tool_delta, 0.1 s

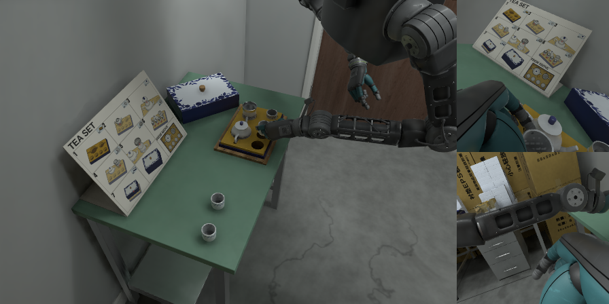R 515 798 1024, 55 61 -58, -73 0 -69, 39, tips 15 10 124, 15 84 126, 6 44 74, -10 40 66. L 130 870 978, -35 57 74, 90 0 43, 23, tips 15 -20 124, 16 -73 125, 6 -44 63, -10 -42 56. Base. Camera 970, 0 72 70, 100 0 0

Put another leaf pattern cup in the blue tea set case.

R500500500t500500500i500500500m500500500r500500500 L518532531490500507485t501483497i502516497m500500500r500501500 B500500500
